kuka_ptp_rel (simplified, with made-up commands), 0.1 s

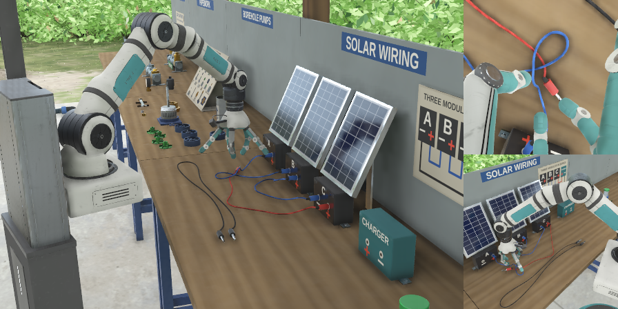R joints -19 42 83 -2 59 -25, 634 188 82, -5 -6 -100, 70 71 -7, 47, tips 0 -32 146, 111 -36 131, 19 25 147, -19 25 146, -113 -36 129. Torso joints 679. Base. Camera -403 -1512 719, 49 82 -31, 85 -52 -3

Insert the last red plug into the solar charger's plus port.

PTP_REL {A1 0.20, A2 1.05, A3 0.46, A4 0.27, A5 -1.65, A6 -0.31}
GRIP(44.6)
SET_thumb({thumb_x 0.0, thumb_y 1.7, thumb_z -0.5})
SET_middle({middle_x -1.5, middle_y -1.7, middle_z -0.5})
SET_ring({ring_x 1.3, ring_y -1.4, ring_z -0.4})
